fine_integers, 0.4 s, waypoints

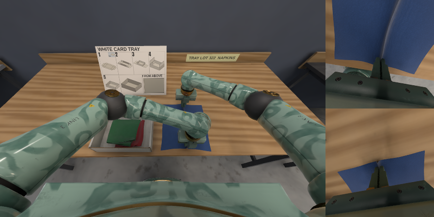R 557 -129 23, 0 0 -100, -5 -100 0, 2. L 312 -121 23, 0 1 -100, -2 -100 -1, 2. Base. Head 0 54. Camera 137 0 570, 58 0 -81, 0 -100 0
55681,-12882,2255,31376,-710,17,197,31151,-12071,2292,-31339,390,33,202,0,0,0,13,9478

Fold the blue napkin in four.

55662,-14164,6924,31387,-682,33,340,31198,-13625,6970,-31354,502,18,344,-1,-22,-3,10,9478
